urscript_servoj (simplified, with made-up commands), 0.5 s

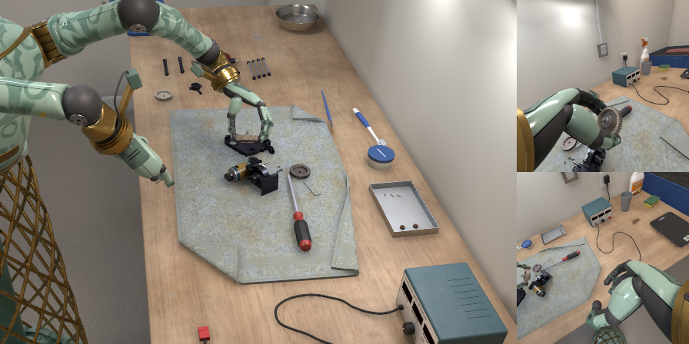R joints 127 4 47 58 -18 -57 57, 467 53 273, -38 67 -64, 82 -7 -56, 20, tips 13 16 90, 14 63 91, 5 37 62. L joints 122 7 -52 103 -61 72 98, 458 339 166, 34 -51 -79, -89 -43 -11, 42, tips 13 -12 104, 20 -67 105, 5 -66 105. Torso joints 758. Camera 1055 -571 912, -42 67 -61, 83 56 5
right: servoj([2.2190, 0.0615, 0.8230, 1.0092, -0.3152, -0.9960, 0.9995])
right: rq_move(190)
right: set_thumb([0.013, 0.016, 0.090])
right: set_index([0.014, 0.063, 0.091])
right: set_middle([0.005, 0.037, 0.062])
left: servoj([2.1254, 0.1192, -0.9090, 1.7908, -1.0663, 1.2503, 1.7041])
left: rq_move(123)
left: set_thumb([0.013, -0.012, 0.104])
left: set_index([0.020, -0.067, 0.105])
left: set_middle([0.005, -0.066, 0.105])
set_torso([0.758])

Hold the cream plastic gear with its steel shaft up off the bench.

right: servoj([2.0192, 0.0980, 0.9103, 0.8711, -0.1607, -1.0076, 1.0164])
right: set_thumb([0.014, 0.016, 0.090])
right: set_index([0.013, 0.063, 0.091])
left: servoj([2.1924, 0.1191, -0.7636, 1.8649, -1.0383, 1.4892, 1.6253])
left: rq_move(170)
left: set_thumb([0.016, -0.032, 0.100])
left: set_index([0.019, -0.057, 0.104])
left: set_middle([0.005, -0.055, 0.102])
